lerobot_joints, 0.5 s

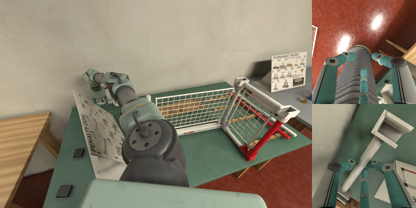R joints 71 64 -80 33 -119 82 13, 459 -746 58, 8 -19 -98, -40 90 -21, 16, tips 0 -23 147, 9 8 145, -11 8 144. L joints 119 63 -102 116 -113 120 3, 405 325 298, 0 0 -100, 99 -16 0, 44, tips 0 30 147, 26 -15 147, -26 -15 147. Torso joints 307. Base. Head -85 39. Camera 33 -87 623, 7 -77 -63, -100 -9 0
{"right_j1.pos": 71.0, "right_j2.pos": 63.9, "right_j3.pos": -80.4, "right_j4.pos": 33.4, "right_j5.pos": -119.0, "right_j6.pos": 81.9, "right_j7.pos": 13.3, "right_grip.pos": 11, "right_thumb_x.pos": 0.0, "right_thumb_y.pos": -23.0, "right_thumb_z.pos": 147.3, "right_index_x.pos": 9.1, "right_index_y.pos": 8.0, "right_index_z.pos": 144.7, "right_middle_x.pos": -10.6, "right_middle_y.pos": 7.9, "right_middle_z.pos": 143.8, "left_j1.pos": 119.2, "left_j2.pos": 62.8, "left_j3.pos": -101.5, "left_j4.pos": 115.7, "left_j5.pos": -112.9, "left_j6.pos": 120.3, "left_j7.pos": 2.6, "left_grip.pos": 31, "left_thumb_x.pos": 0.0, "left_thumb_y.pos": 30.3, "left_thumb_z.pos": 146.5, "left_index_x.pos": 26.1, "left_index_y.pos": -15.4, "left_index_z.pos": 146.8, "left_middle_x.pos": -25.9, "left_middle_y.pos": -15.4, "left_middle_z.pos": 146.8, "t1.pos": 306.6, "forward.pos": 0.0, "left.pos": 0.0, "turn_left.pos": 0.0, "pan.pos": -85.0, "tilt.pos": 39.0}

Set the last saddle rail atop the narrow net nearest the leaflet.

{"right_j1.pos": 91.8, "right_j2.pos": 68.4, "right_j3.pos": -87.0, "right_j4.pos": 41.3, "right_j5.pos": -132.1, "right_j6.pos": 101.5, "right_j7.pos": 7.7, "right_grip.pos": 1, "right_thumb_x.pos": 0.0, "right_thumb_y.pos": -6.5, "right_thumb_z.pos": 140.2, "right_index_x.pos": 5.1, "right_index_y.pos": -6.0, "right_index_z.pos": 139.7, "right_middle_x.pos": -8.7, "right_middle_y.pos": -1.0, "right_middle_z.pos": 140.9, "left_j1.pos": 119.2, "left_j2.pos": 62.8, "left_j3.pos": -101.5, "left_j4.pos": 115.6, "left_j5.pos": -112.9, "left_j6.pos": 120.2, "left_j7.pos": 2.6, "left_grip.pos": 31, "left_thumb_x.pos": 0.0, "left_thumb_y.pos": 30.6, "left_thumb_z.pos": 146.7, "left_index_x.pos": 25.7, "left_index_y.pos": -15.5, "left_index_z.pos": 146.2, "left_middle_x.pos": -25.8, "left_middle_y.pos": -15.4, "left_middle_z.pos": 146.8, "t1.pos": 306.7, "forward.pos": 0.0, "left.pos": 0.0, "turn_left.pos": 0.0, "pan.pos": -84.8, "tilt.pos": 39.0}
